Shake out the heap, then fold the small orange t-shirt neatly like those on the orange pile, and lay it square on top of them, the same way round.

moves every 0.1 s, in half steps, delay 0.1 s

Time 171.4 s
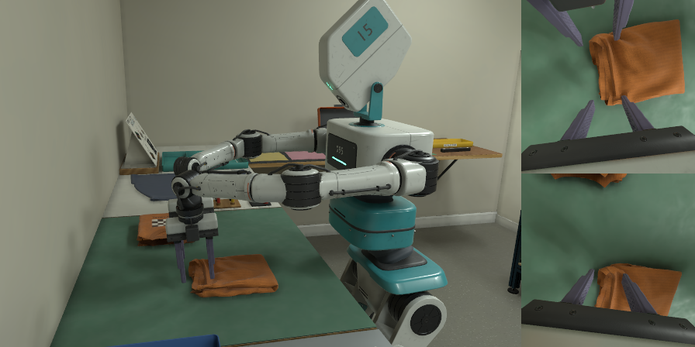C515 R454643549509600496598492519066e492570613 L461643513507600507598492517064e524568478

R500532500 L500532500
R500530500 L500530500
R500524500 L500524500
R500518500 L500518500
R500510500
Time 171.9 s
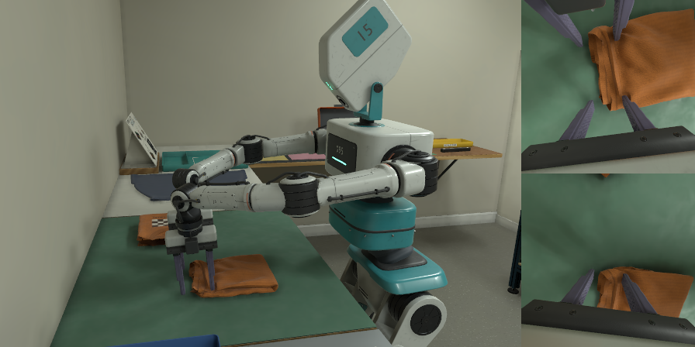C515 R454651549509600497598492518066e492574611 L461651513507600507598492517067e524573479

hold
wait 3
L500502500
R500502500 L500504500
R500504500 L500506500
L499508502
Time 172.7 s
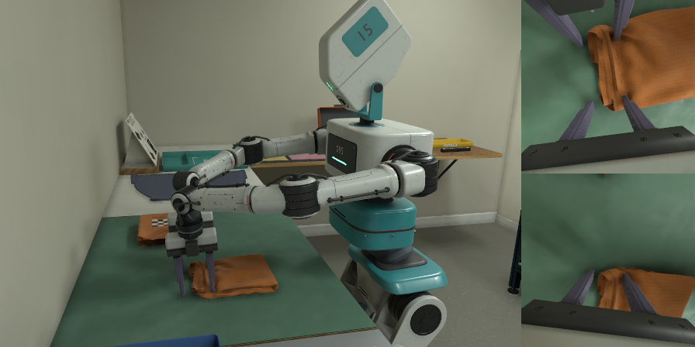C515 R454653549509600496598492518066e492575611 L461653513507600507598492517067e524573479

hold
R500504500 L500504500
L500506500
R498504499
hold
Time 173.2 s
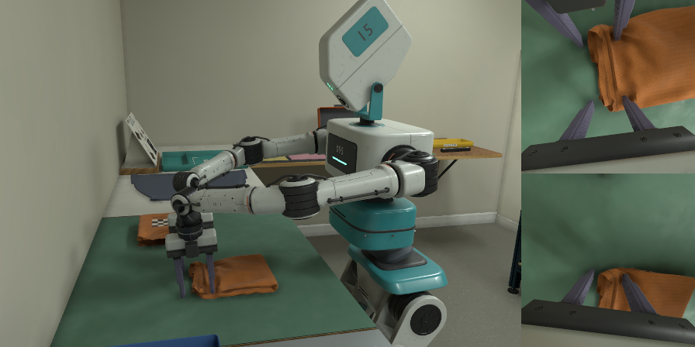C515 R454653549509600496598492518066e492575611 L461654513507600507598492517067e524574480

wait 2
R500504500
hold
R500506500 L500506500
hold
R503504500500500500492 L502506501499500502491
R506504499 L506506502498500499500
R509504501501500498484 L509506501500500497483
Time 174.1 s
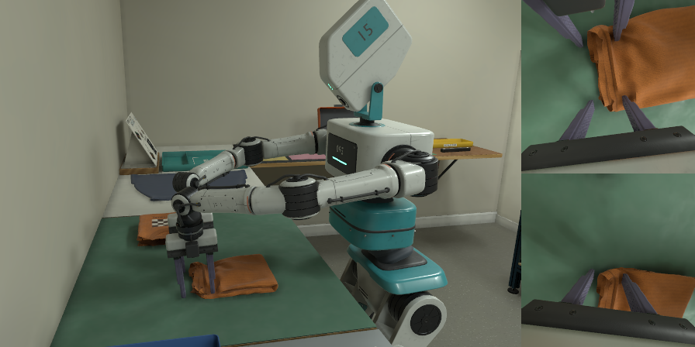C515 R455653549509600496598492518066e492575611 L461654514507600507598492517067e524574479

R509504501500500497500 L509506501
R507504500500500497490 L507506500501500498487
R508506503501500496500 L507506500500500497500
R508506503501500496490 L509506501501500496490
R509504501501500496490 L512506501501500496490
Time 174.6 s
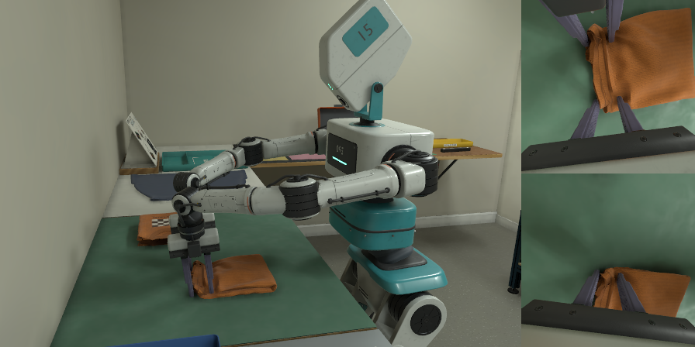C515 R457653549513599497598488518034e492575611 L463653514510599507598489517034e524574479

R509506501501500496490 L509506501501500496491
R510506503502500494500 L509506501500500493500
R509506501503500492493 L509506501501500491492
R509506501503500490500 L509506501503500490500
R509506501503500490492 L509508501501500488493
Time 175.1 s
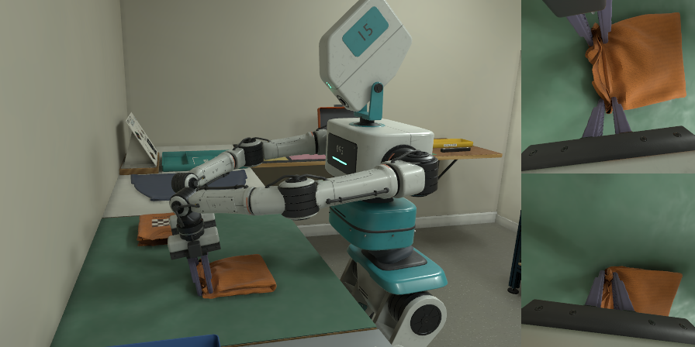C515 R459653549518598498597482518018e493576610 L466653515516598509597482517018e524575481

R509506501503500490500 L510506503500500490500
R508506503501498491494 L509506501500500493494
R506506502501498496494 L506506499501500496494
hold
R502506501 L503506500
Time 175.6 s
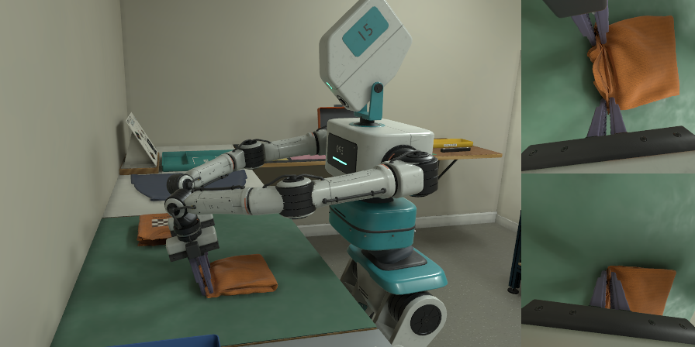C515 R461653550525597499595476518009e493577606 L467653515523597509596476517008e522576486

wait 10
R502500501 L503500500
R503492502500502503500 L506492499499500502500
R503482502 L506482499
R505474504500500503500 L506474499500500503500
R506470502499500504500 L506470499499500504500
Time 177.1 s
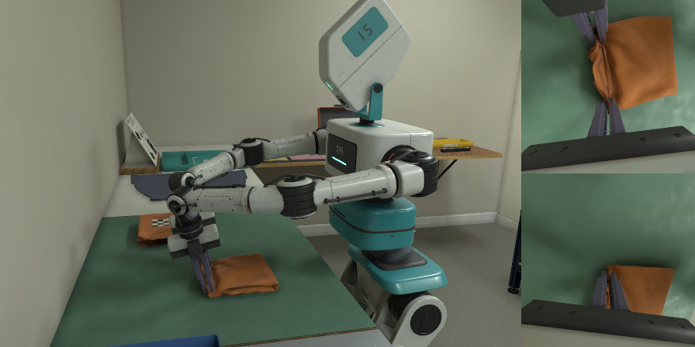C515 R462651550523597499596477518008e493575608 L468651515522597509596477517006e523574483

R506470502 L506468499499502504490
R508472503498500503500 L509470501499500504500
R510472503496500505500 L512472504501500506500
R513472502498500506500 L513472502501500506500
R513472502498500506500 L514472501501500506500
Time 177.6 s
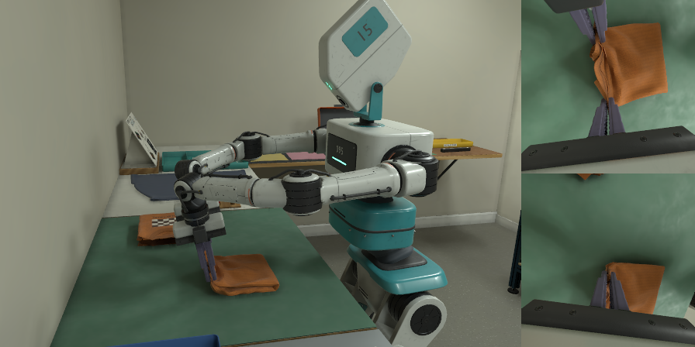C515 R464642551519598497597482518007e492571615 L470643515517598508597482516005e525570475

R513472502496502505500 L513472502501500506500
R513472502496502505500 L512472504501500506500e512480474
R513474502498500506500 L513472502501500506500e511480478
R513472502498500506500 L513472502501498506500e515482476
R513472502496500505500 L513474502501500506500
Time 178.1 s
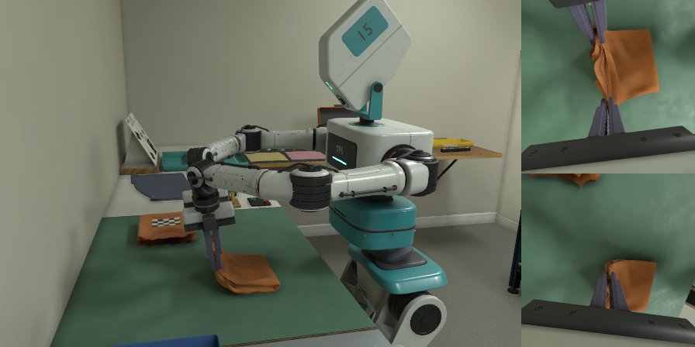C515 R467635551513599495598488518007e491566622 L474635516511599509598488517005e529565467

R512474504498500503500 L512474501501500506500
R509478501499500504500 L510478503
R507484500 L507484500500500503500
L504492501
R502498501
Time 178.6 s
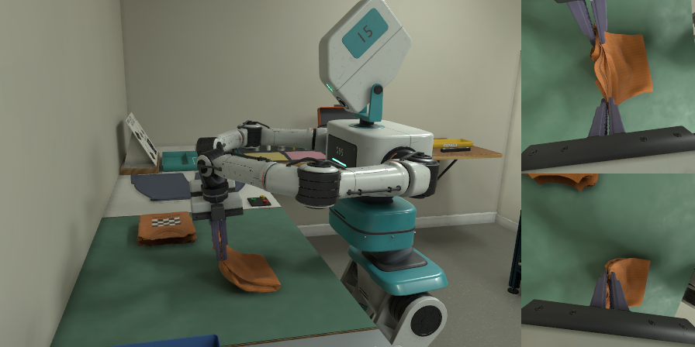C515 R470628552509599493598493518007e491564626 L477628516506599510598493517005e532562463

hold
hold
R500500500499500502500
hold
hold
hold
